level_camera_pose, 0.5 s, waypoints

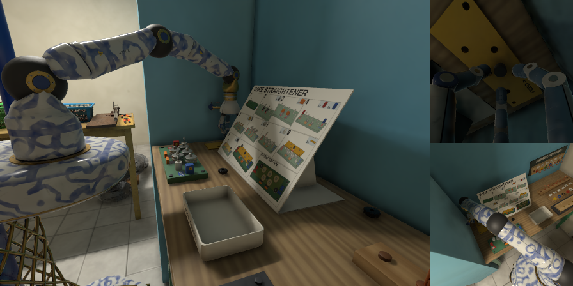R 68 226 898, 1 100 0, 77 -1 63, 36, tips 0 -26 147, 23 13 147, -22 13 147. Base. Camera 280, 0 29 96, 100 -1 0
R517557475501600500577499563036t500500500i500500500m500500500 B500500500

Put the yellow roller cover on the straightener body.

R517563474501600501577499563036
